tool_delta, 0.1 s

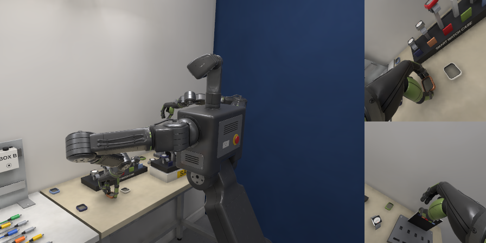R -92 370 1648, -30 93 22, -74 -37 56, 16, tips 15 31 125, 24 62 125, 6 62 125, -10 40 66, -22 39 59. L -315 634 1162, 0 100 0, 78 0 -63, 41, tips 15 -18 125, 24 -74 125, 6 -73 125, -9 -41 58, -21 -40 53. Base. Camera 657, 1 23 97, 100 -3 0

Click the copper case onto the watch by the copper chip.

R500500500500500500501t500500500i500500500m500500500r500500500l500500500 L502497471500500500485t501486497i499507499m500507498r499499498l500499499 B500500500
